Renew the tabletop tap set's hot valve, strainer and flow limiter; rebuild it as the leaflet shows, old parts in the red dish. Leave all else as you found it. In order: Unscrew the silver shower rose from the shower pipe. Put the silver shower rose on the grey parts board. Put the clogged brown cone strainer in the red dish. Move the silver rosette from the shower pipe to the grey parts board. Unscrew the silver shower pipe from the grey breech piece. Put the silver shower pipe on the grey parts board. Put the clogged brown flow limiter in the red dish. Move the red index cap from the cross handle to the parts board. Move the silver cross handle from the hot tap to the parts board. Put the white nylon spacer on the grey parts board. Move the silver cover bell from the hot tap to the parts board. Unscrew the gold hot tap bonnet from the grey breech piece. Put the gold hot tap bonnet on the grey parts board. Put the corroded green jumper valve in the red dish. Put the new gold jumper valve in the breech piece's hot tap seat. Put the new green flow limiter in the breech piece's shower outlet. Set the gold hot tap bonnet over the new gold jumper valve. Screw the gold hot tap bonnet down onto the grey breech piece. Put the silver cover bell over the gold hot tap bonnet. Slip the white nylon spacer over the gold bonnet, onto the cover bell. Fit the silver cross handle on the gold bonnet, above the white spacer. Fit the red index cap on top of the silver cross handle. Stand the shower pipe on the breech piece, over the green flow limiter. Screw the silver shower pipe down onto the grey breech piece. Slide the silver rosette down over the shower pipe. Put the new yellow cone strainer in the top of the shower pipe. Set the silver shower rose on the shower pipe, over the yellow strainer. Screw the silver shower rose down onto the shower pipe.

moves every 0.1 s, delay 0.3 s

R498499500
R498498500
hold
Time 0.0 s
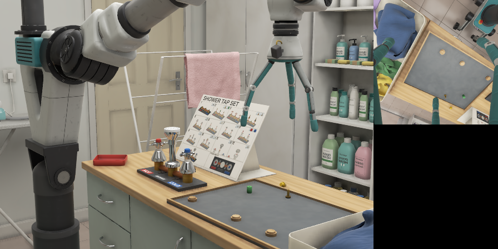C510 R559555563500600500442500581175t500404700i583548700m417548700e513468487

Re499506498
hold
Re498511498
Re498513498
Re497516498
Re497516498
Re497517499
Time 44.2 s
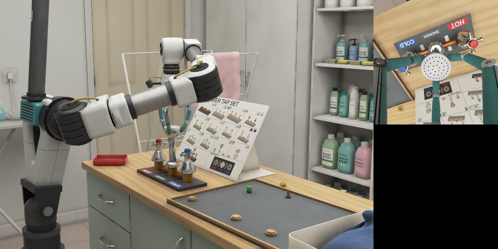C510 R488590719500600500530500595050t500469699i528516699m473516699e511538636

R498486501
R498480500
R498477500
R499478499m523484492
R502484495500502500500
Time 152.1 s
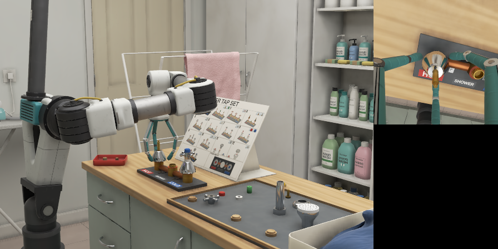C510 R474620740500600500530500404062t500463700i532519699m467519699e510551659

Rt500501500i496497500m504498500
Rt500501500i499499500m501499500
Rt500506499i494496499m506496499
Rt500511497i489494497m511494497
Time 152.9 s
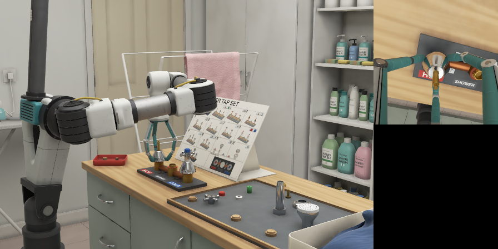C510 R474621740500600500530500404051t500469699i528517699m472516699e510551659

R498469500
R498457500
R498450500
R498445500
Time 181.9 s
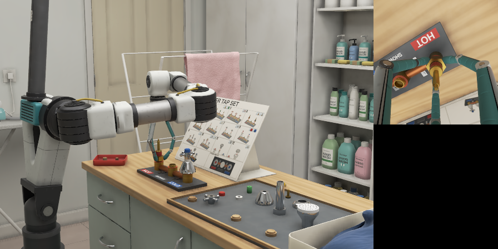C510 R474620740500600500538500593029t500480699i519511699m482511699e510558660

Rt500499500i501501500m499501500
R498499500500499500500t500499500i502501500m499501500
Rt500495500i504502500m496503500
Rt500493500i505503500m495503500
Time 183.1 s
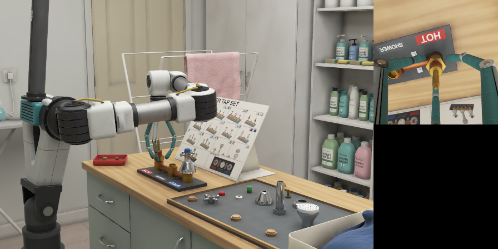C510 R474620740500600500525500597047t500470700i526515700m475515699e510557660

R498499501500580500500
R499499500500581500500e500493498
R499499500500581500500
R499499500500581500500
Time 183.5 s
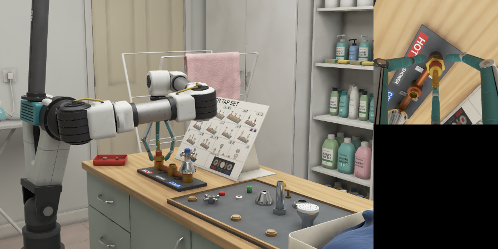C510 R474620740500600500586500550047t500470700i526515700m475515699e510557660

R498499500500581500500
R498499500500581500500
R499499500499581500500
R499499500499581500500e499492499
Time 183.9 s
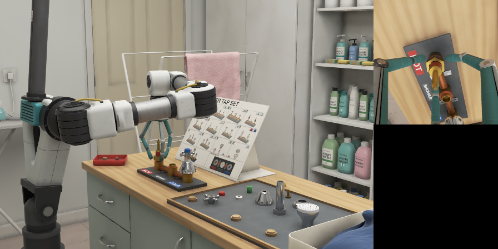C510 R474620740500600500594500467047t500470700i526515700m475515699e510554659

R499499500499581500500
R498499500500581500500
R498499500500581500500
R499499500500581500500
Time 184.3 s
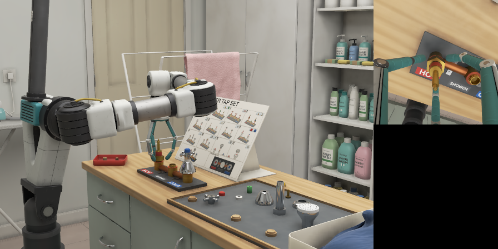C510 R474620740500600500535500406047t500470700i526515700m475515699e510553659

R499499500500581500500
R499499500499581500500
R498499500499581500500e498490500
R498499501499581500500
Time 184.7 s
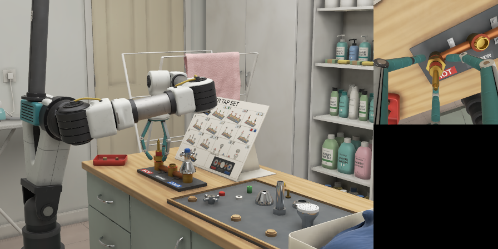C510 R474620740499600500451500413047t500470700i526515700m475515699e510550659

R498499501500581499500
R499499500500581499500
R499499500500575500500t500505500i496498500m504498500
R499499500500558500500i495497500
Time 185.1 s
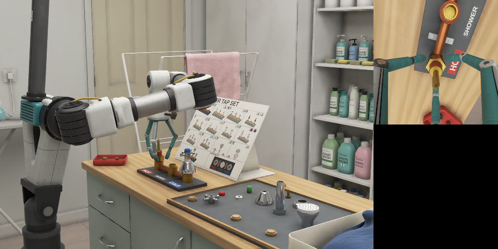C510 R474620740500600500402500481047t500470700i526515700m475515699e509547658

R498499500500539500500t500506500m504498500
R498499500500521500500t500505500i495497500m504498500
Rt500506500i495497500m504498500
Rt500501500i495497500m504498500
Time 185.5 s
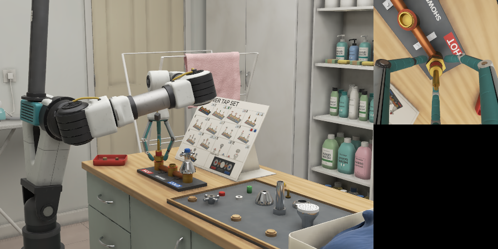C510 R474620740500600500415500553038t500475700i522513700m478513699e509544658

Rt500504499i495498499m503498499
Rt500513496i485491494m514491495
Rt500522492i474485489m525485490
R499499501500495500500t500525491i470483487m529483488
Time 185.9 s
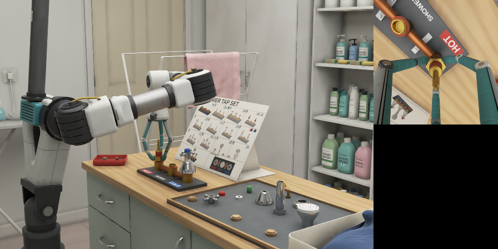C510 R474620740500600500423500564031t500478700i519511700m481511699e508544658

R499498501500481500500
R499498501500464500500t500523492i471483487m528483488
R499498501500446500500e501506501
R498498501500433500500
R498498501500426500500
R498498501500423500500
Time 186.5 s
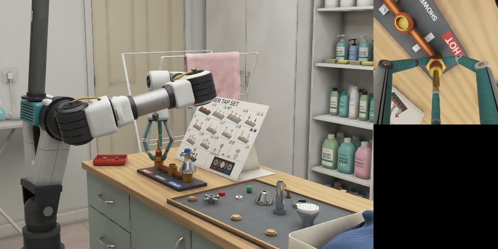C510 R474620740500600500414500551029t500480699i518511699m482511699e509545658

R498498500500422500500
R498498500501421499500
R498498500501421500500e502507498
R498498500501421500500
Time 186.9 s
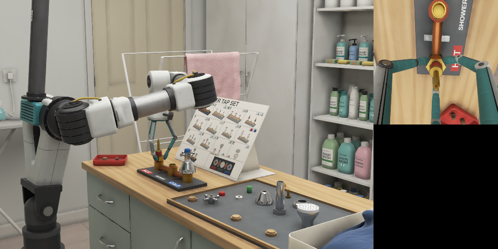C510 R474620740499600500402499480029t500480699i518511699m482511699e509547659

R498498500500421500500
R498498500500421499500
R498498500500421499500i472481487m529484487
R498498500500421500500
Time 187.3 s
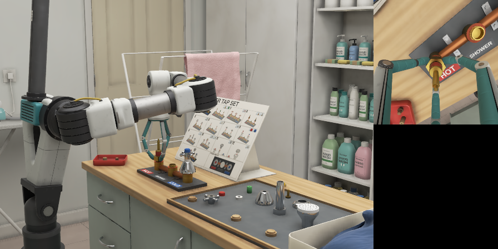C510 R474620740499600500450500413029t500480699i518511699m481511699e510550659

R498498500500421500500t500519494i476484490m525486490
R499498500500421500500
R499498500501421500500e502506497
R499498500501421500500
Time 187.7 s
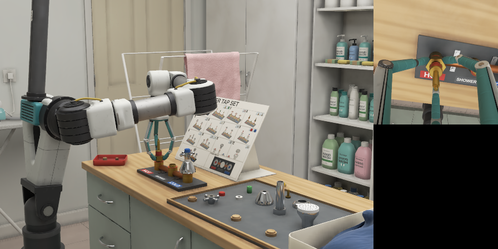C510 R474620740500600500532500405029t500480699i518511699m482511699e510552659

R499498500500421500500t500517494i478485490m523487491
R499498500500421500500t500516495i480487492m521489492
R499498500500421500500
R499498500500425500500
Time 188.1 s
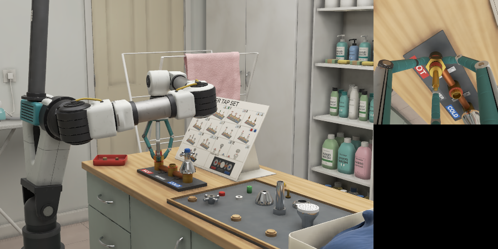C510 R474620740500600500592500461029t500479699i518511699m482511699e510554659

R499498500500433500500t500517495i478486491m522488492
R498499500500446500500t500520494i475485490m524486490
R498499500500466500500t500522493i472484488m527484489
R498499500500482500500t500523492i471483487m528483488
